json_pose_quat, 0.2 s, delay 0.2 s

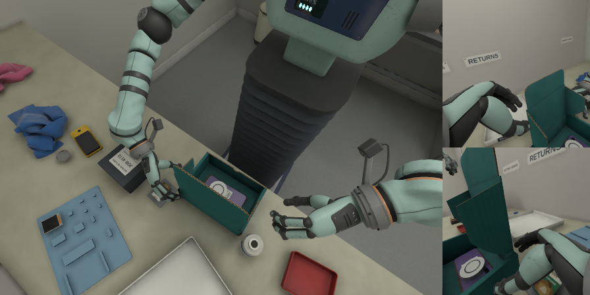R 499 -114 75, -35 70 -62, 89 45 0, 68, tips 12 -1 105, 18 79 105, 3 79 105. L 471 125 257, 2 -62 -79, -96 22 -19, 26, tips 13 -20 105, 18 -59 105, 3 -60 105. Base. Camera 611 59 638, -42 -22 -88, -55 83 6
{"right": {"position": [0.499, -0.114, 0.075], "rotation": [0.371, -0.470, -0.767, -0.231], "gripper": 0.068, "thumb": [0.012, -0.001, 0.105], "index": [0.018, 0.079, 0.105], "middle": [0.003, 0.079, 0.105]}, "left": {"position": [0.471, 0.125, 0.257], "rotation": [0.187, 0.566, -0.758, 0.266], "gripper": 0.026, "thumb": [0.013, -0.020, 0.105], "index": [0.018, -0.059, 0.105], "middle": [0.003, -0.060, 0.105]}, "base": [0.000, 0.000, 0.000]}

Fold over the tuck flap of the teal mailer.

{"right": {"position": [0.499, -0.114, 0.074], "rotation": [0.369, -0.471, -0.767, -0.230], "thumb": [0.013, -0.001, 0.105]}, "left": {"position": [0.477, 0.075, 0.301], "rotation": [0.052, 0.614, -0.734, 0.286], "gripper": 0.028, "thumb": [0.012, -0.019, 0.105], "index": [0.018, -0.059, 0.106], "middle": [0.003, -0.059, 0.105]}}
